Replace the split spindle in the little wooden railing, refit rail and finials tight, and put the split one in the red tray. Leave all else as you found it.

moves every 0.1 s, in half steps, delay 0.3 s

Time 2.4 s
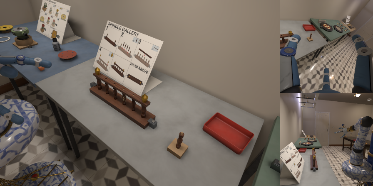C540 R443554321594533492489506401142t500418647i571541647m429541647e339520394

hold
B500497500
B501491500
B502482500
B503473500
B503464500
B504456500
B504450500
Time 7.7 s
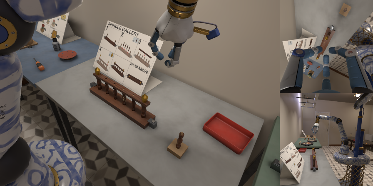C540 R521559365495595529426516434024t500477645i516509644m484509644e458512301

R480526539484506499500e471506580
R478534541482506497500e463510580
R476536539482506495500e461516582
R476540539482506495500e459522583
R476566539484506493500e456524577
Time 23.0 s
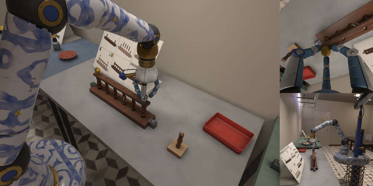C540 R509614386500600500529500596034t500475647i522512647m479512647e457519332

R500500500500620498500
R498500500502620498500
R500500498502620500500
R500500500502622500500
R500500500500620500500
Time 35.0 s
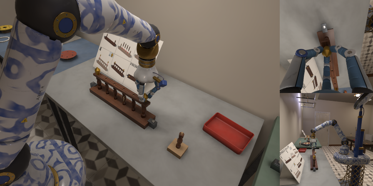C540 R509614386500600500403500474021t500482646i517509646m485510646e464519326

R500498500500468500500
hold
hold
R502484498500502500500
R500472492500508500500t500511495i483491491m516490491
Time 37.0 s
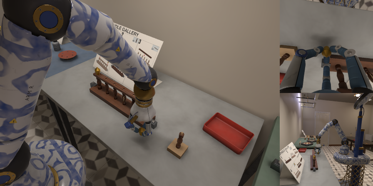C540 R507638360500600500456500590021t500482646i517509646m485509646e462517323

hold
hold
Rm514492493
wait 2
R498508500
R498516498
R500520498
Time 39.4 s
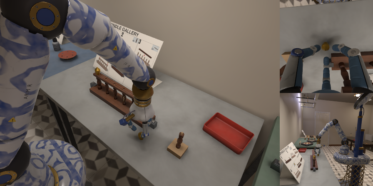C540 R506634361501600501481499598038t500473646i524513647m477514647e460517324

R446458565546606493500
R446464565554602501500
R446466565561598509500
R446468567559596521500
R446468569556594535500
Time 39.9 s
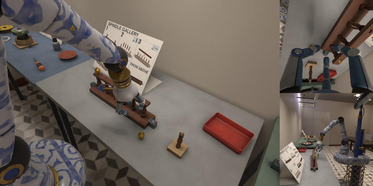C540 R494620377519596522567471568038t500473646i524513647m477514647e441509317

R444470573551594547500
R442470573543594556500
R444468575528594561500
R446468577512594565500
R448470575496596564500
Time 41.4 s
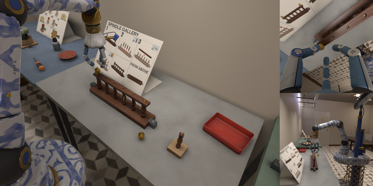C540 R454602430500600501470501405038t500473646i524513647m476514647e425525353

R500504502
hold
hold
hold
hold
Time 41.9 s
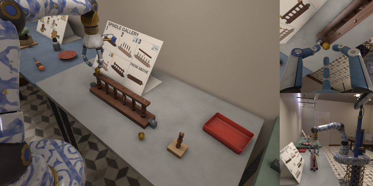C540 R451606434500600500465500406038t500473646i524513647m476514647e417532360

hold
R500510500t500504500i496498500m505497500
R498522500
R498528500t500504500i496498500m505497500
R500528500t500504500i496498500m505497500
R500526500t500504500i496498500m505497500
R500524500t500504500i496498500m505497500
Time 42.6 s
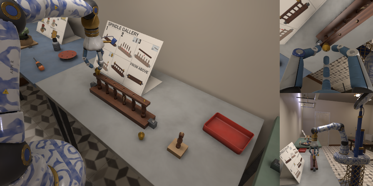C540 R451609434500600500465500406031t500477646i521512647m480511647e417533361

R500514500t500504500i496498500m501499499
Rt500502499i497498498m505497497
Rt500508496i489494494m512493493
Rt500513493i483490490m519489489
R502500500500492500500t500511495i485491492m517491491
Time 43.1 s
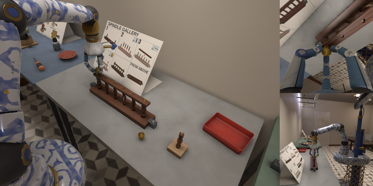C540 R451614434500600500465500406023t500480647i518510647m484509648e417534362

R502500500500450500500t500509496i487492494m514492493
R502500500500406500500
R502498500500384500500t500510495i486491492m517492491
R502500500500380500500t500512495i484490491m519491490
R500500500500380500500t500513494i483488490m521490489
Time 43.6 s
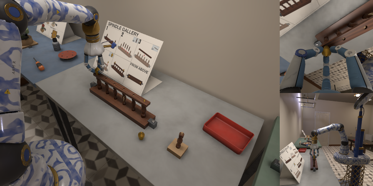C540 R451614434500600500490500401021t500482646i516510646m484508646e418534362

R502498500498380500500
R502498502498380502500
R500500502498380502500i483489490
R500498502500380500500
R500498502500380500500
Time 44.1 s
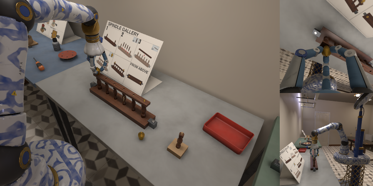C540 R451614433501600500585499447021t500482646i516510646m484508647e424530359

R500498502500380502500
R500498502498380502500
R500498502498380500500
R500498502500378500500
R500498500500378502500
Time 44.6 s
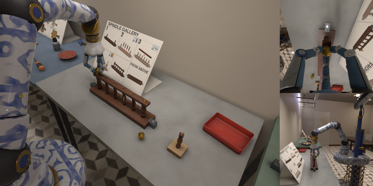C540 R451614433500600500584500553021t500481646i516510646m484508647e431529358

R500498500498380500500
R500498500498380500500e516502499
R500498500498380500500t500514493i483489490m520492489
R500498500498382500500
R500498500498380500500
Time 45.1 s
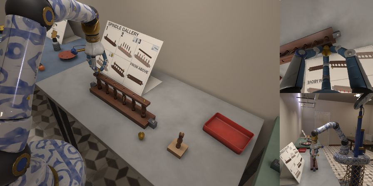C540 R451614434501600500488500599020t500481646i516509646m485508647e438529356

R500498500498378500500
R500498500500380500500
R502498500500380500500
R502498500498380500500
R502498500498380500500
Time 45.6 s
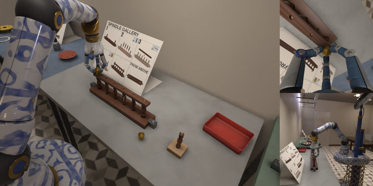C540 R451614434500600500410500543020t500481646i516509646m485508647e443529356

R502498500498378500500
R502498500500380500500
R502498502500384500500t500510495i486491492m515492492
R502498502500404498500t500503499i495497498m505497498
R502498502500430498500t500499500i501500500m499500500
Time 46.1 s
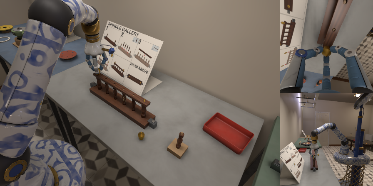C540 R451614433500600500430500429020t500482646i517510646m485509647e450531355

R502498500500460500500t500498500
Rt500497500i502499500m500501500
Rt500497500i502500500m500501499
Rt500497500i503502500m499502499
Ri503501500
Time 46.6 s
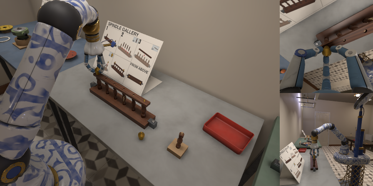C540 R451614433500600500489500401025t500480646i518511647m482510648e455532354

R500500500500512500500i502501500m499502499
R500500500500554500500m500501500
R500500500500596500500m498501500
R500498500502616500500t500499501
R500498500502620500500t500498501
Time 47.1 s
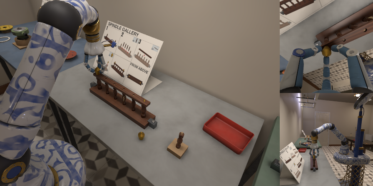C540 R451614434500600500480500402031t500477646i521512647m480512646e455532354

R498500498502622500500
R500500500500620500500
R500500500500620500500
R500500500502620500500
R500500498502620500500
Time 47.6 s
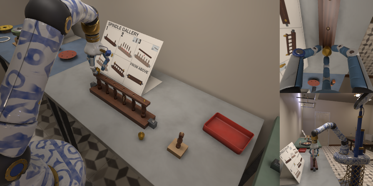C540 R451614434500600500404500472033t500476647i521512647m479512647e449530355

R500498498500620500500
R500500500500620500500
R498500500502620500500
R500500500502620500500e470498504
R500500500502620500500
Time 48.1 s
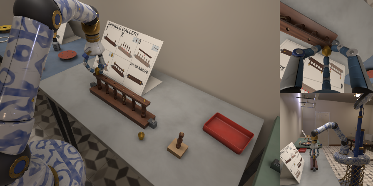C540 R451614433500600500425500566033t500475647i521512647m479512647e443529356

R500500500500618500500
R500500498500620500500
R500500500502620500500
R500500500502620500500
R500500498502620500500
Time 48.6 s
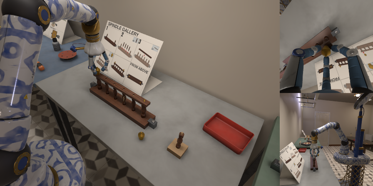C540 R451614434500600500538500593033t500475647i521512647m479512647e435529357

R500500498500620500500
R500498500500620500500
R500498500500620498500
R500500500502620498500
R500500500502620498500
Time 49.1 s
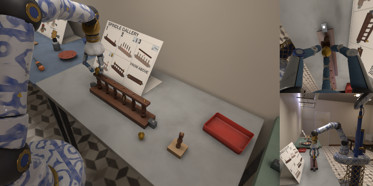C540 R451614433500600500598500517033t500475647i521512647m479512647e430529358

R500500500500620500500
R500500500500620500500
R500500498502620500500e468510508
R500500498502614498500t500503500i497498500m503498500
R500500500500594498500t500505500i496498500m504497500
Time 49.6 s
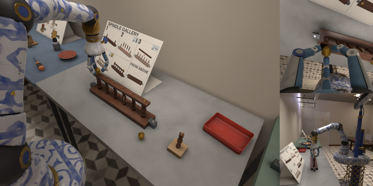C540 R451614434500600500558500419033t500475647i521512647m479512647e423531360

R500500500500568500500t500505500i496498500
R500500500500536500500t500505500i495498500m504498500
Rt500505500i495498500m505498500
Rt500500499i499500500m502499500
Rt500506497i492495496m507495496
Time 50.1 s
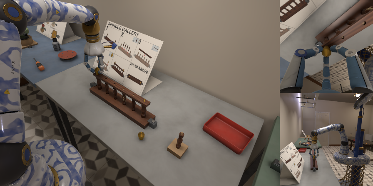C540 R451614434500600500467500406025t500480647i518510647m482510647e417534362

R500500500500488500500t500512494i485491491m514491491
R500500500500444500500t500514494i483490490m516490491
R500498500500402500500t500511495i486492492m513493493
R500498500498384502500m514493492
R500498500498380502500t500512494i484490491m516492491
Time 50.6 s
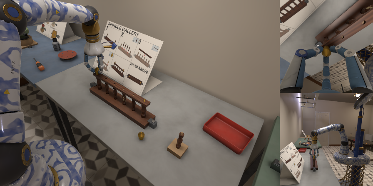C540 R451614434500600500468500405022t500481646i517509647m484509646e417534362

R500498500500380500500t500514494i482489490m518491490
R500498500500378500500t500514493i482489489m519490489
R502498500500380500500
R502496500500380502500
R502496500498380502500
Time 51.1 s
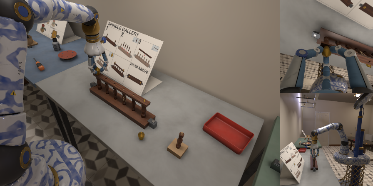C540 R451614434501600500573500431021t500482646i516509646m484509646e423531360

R500498500498380500500
R500496500500380500500
R502496500500380500500
R502496500498378500500
R502496500498378500500
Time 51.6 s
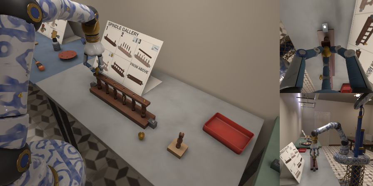C540 R451614434500600500594500535021t500482646i515510646m483509646e430529358

R502496502498380500500
R502496502500380500500
R502496502500380500500e518500497
R502496500498382500500
R500496502498380500500
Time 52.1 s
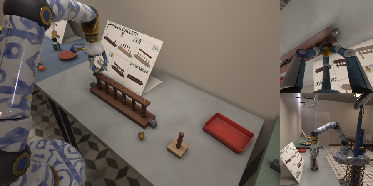C540 R451614433501600500508500600021t500481646i516509646m484508646e437529357

R502496502498380500500
R502496502500380500500
R502496502500380500500
R502496502498380500500
R502496502498380500500
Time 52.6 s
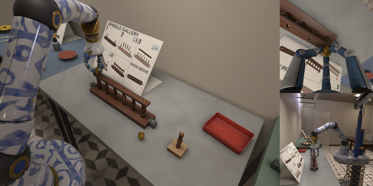C540 R451614433500600500414500550021t500482646i516509646m484509646e442529356

R500496502500380500500
R500496502500382500500
R500496502498380500500
R500496502498386500500t500510496i487491493m513493493
R502496502500406500500t500503499i496497498m504498498
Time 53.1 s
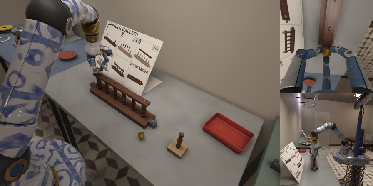C540 R451614433500600500417500444021t500482646i516509646m484509646e449530355

R502496500500432500500t500499500i501500500m499500500
R500496500500464500500t500498500
R500498500t500497500i502500500m500500499
Rt500497500i502501500m500501500
Rt500496500i503501500m498502500
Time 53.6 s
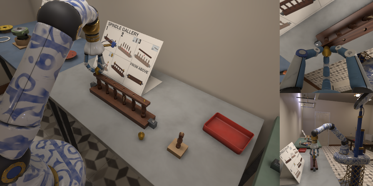C540 R451614434500600500487500401024t500481646i517511647m482510647e455533354

Rm498502500
R500500500500516500500m499501499
R500500500500560500500t500499500i501501500m499501500
R500500500502600500500t500499500m499500500
R500498498502616500500i501501500
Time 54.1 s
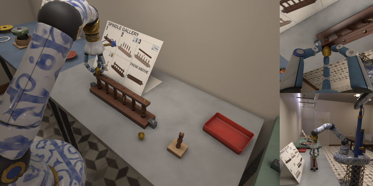C540 R451614434500600500489500401030t500477646i520511647m480512647e455533354

R500500498502618500500
R498500500502620500500
R500498500502620500500t500499500
R500500500500620502500
R500500500500620502500
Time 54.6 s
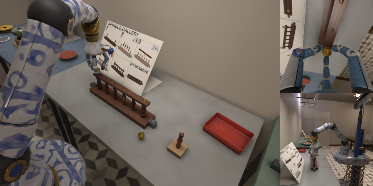C540 R451614434501600500412501453033t500476646i521513647m479512646e450531354

R500500500500620500500e468494504
R500498498502620500500
R500498498502618500500
R500500500500620500500
R500502500500620500500
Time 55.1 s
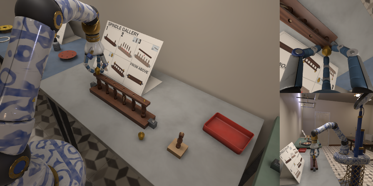C540 R451614434500600500419500559034t500475646i522513647m479512646e443529356

R500500500500620500500
R500498498502620500500
R500500500502620500500
R500500500500620500500
R500500500500620500500
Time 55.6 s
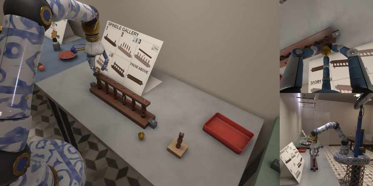C540 R451614434500600500518500598034t500475646i522513647m479512646e437529357

R500500498500620498500
R500500498502620498500
R500500500502620500500
R500498500502620500500
R500500500500620500500
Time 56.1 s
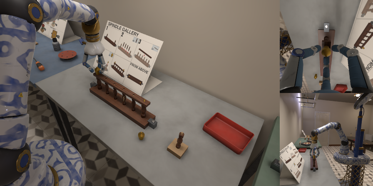C540 R451614433500600500596500526034t500475646i522513647m479512646e431529358

R500500500500620500500
R500500500502620498500
R500498498502622498500e468510508
R500500498500620500500
R500500500500612500500t500503500i496498500m503498500
